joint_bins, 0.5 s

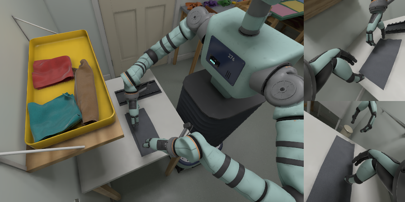R joints 47 26 -34 98 84 -93 15, 482 -29 62, -6 -2 -100, 40 91 -4, 44, tips 13 11 104, 18 67 105, 3 68 105. L joints 42 63 -43 122 70 -60 58, 464 142 105, -3 -27 -96, -89 45 -10, 40, tips 13 -13 104, 18 -65 105, 3 -66 105. Torso joints 226. Base. Camera 583 335 709, -26 -53 -80, -91 41 3

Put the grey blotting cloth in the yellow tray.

137 117 121 111 153 127 74 139 128 128 128 128 128 128 128 128 128 114 144 135 136 144 159 88 128 128 128 128 128 128 128 128 128 128 128 128 128 128
